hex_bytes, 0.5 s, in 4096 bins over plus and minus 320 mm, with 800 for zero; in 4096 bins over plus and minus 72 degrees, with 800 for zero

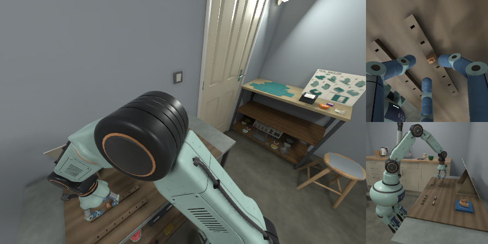R -319 583 190, 1 100 0, 34 0 94, 40, tips 0 -28 147, 24 14 147, -25 14 147. Base. Camera 650, 0 61 79, 100 0 0

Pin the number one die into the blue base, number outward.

8027F989A7FE7FD7F8B70800800800800800800800800800800800800
